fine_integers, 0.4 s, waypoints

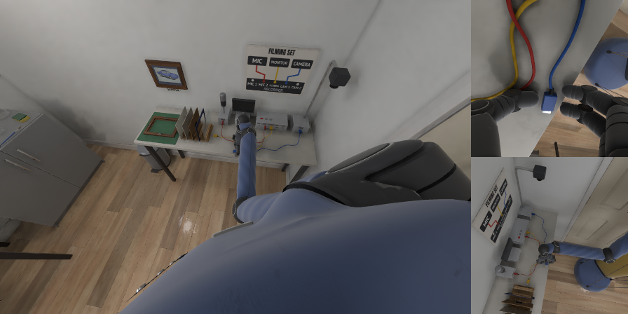R 685 -364 5, -6 20 -98, -95 29 12, 33, tips 0 -28 158, 15 28 161, -15 28 160. Base. Camera 116 -38 931, 48 -26 -84, -48 -87 0
68524,-36389,520,-18037,24741,3062,3272,0,-2765,15771,1517,2757,16056,-1517,2756,15978,0,0,0

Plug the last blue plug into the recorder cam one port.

68489,-36287,632,-18042,24784,3188,965,0,-1665,15864,1517,1457,15956,-1517,1556,15978,-8,-9,2
